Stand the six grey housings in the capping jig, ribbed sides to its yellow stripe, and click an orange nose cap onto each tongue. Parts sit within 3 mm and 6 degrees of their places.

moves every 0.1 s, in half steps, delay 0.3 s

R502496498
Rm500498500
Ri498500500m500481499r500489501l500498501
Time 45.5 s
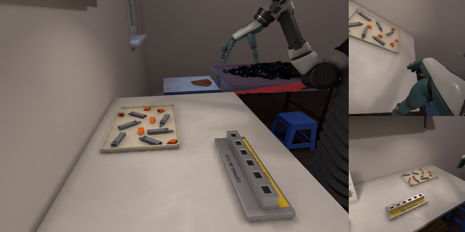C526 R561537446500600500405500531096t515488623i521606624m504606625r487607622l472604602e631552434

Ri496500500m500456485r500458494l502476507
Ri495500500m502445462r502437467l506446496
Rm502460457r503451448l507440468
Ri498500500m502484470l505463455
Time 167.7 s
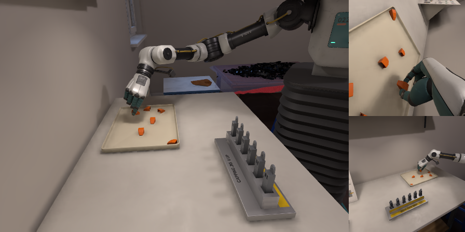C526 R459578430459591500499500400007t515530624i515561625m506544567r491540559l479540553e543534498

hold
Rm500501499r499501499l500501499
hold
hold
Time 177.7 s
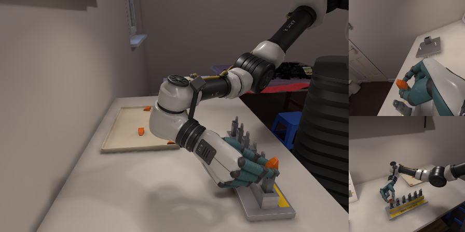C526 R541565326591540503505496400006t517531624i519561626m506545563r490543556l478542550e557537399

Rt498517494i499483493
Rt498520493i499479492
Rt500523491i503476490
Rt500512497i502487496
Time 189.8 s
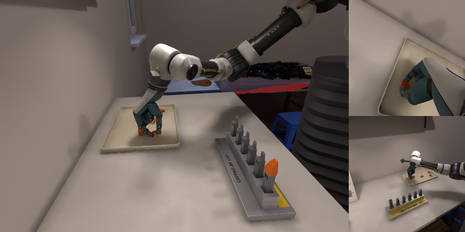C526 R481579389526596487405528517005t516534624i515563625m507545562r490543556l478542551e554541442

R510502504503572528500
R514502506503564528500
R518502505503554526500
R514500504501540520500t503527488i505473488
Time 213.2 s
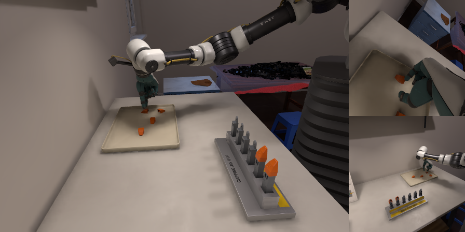C526 R467578442498597478507523597016t515525624i515569625m507544574r490540566l479539559e546527450

R504482502502502500500
R502472504506502502500
R498470508512502502500
R498488514522504499500
R501508516528504497500
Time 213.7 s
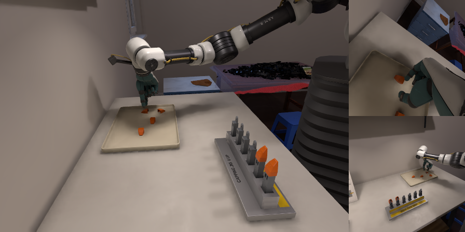C526 R467576443498598478508522597016t515525624i515569625m507544574r490540566l479539559e545526450

R504516512526502495500
R506510506520500497500
hold
R506498502504500500500
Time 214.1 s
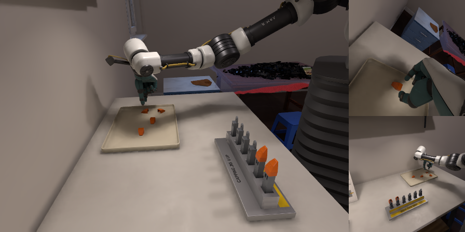C526 R466575446499600494510506599016t515525624i515569625m507544574r490540566l479539559e544528443

R504496502
hold
hold
R504502500
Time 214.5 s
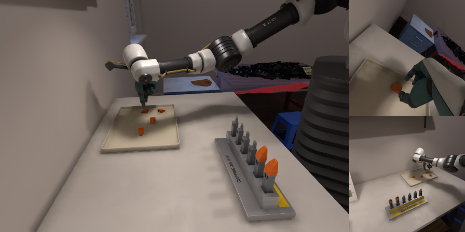C526 R466576447500600500510500600016t515525624i515569625m507544574r490540566l479539559e544530437

R504510502
R504520502
R504526500500498502500
R504528500
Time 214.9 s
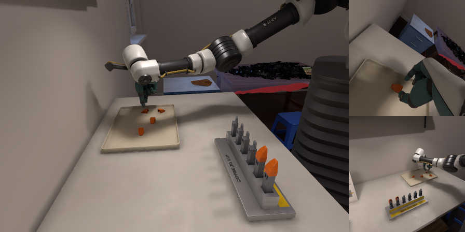C526 R466577447500600500510500600016t515525624i515569625m507544574r490540566l479539559e544530437

R506522502
R506514500
R504506500
hold
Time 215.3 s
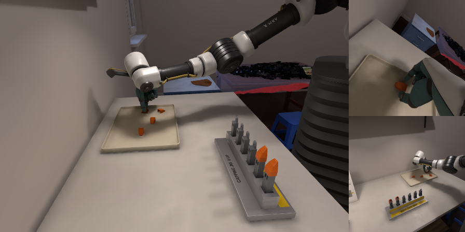C526 R466583447500600500509500600016t515525624i515569625m507544574r490540566l479539559e545531435

hold
hold
hold
hold
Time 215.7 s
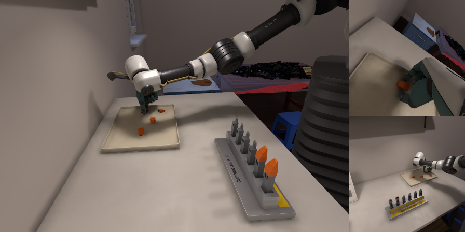C526 R466585447500600500509500600016t515525624i515569625m507544574r490540566l479539559e545531434

R506494502
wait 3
Rt500503500i500495500
hold
Rt500503500i500495500
Rt500503500i501495500
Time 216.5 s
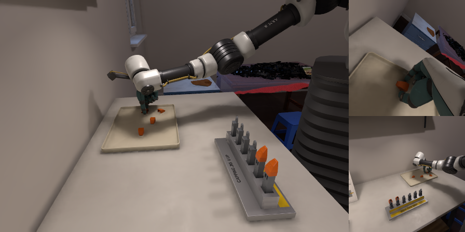C526 R466585447500600500509500600016t515525624i515569625m507544574r490540566l479539559e545532434

Ri501495500
Rt500500501i500497500
Rt501511497i502489496m500500499r500501499l500500499
Rt502524492i503478491m500500497r500500497l500500498
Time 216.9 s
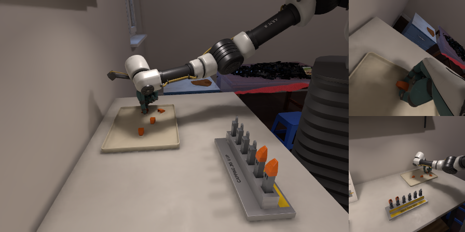C526 R466585447500600500509500600010t515528624i515563626m507544574r490540566l479539559e545532434

Rt504533486i506470485l501500497
Rm500500497r500500497
R504492500t503532486i506469485m500500497r500500497l501501497
R504488500m500500497r500500497
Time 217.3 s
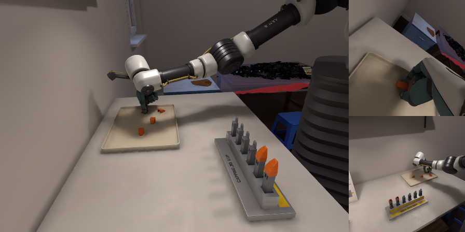C526 R466585447500600500509500600007t515530624i516560625m507544573r490540565l479539558e545532434

R504478500m500500497r500500497l500500498
R504466500m500500497r499500497l500500498
R504456492496494498500
R503454476488484494500t505531487i506468484m500500497r500501498l500501498
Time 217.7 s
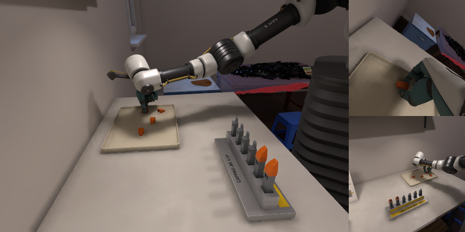C526 R466584447500600500509500600006t515531624i516560625m507544569r491540561l479540555e545531435

R506460452478470489500
R510470428469454481500
R517480411461442477500m500501498r499501499l500501499
R525486401457438473500
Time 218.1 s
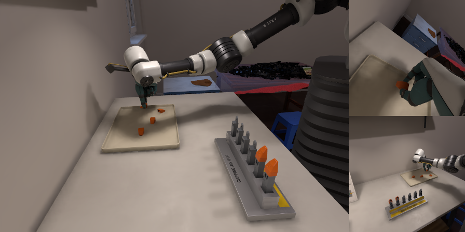C526 R466577444501600497504503600006t515531624i516560625m507544566r490540558l479540553e545530438

R533490403455438473500
R539490403453438473500r500501499
R547488406451438474500
R553484406449440472500
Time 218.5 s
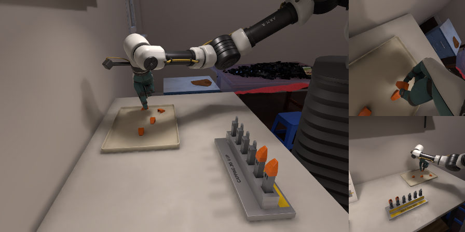C526 R470573427522595477470529591006t515531624i516560625m507545563r490541557l478541551e545529442

R559480410447442472500
R561478412445446474500
R565472414441448474500
R567468414439448476500
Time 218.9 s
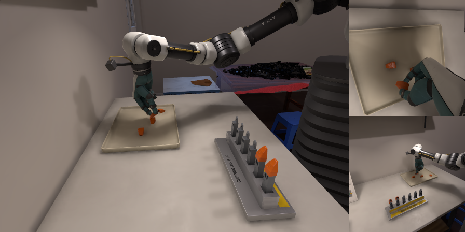C526 R478571409549580465448559561006t515531624i516560625m507545563r490542556l478541551e544527442

R569462416437450478500
R569458418435454480500
R571454420431456482500
R571450420429458484500
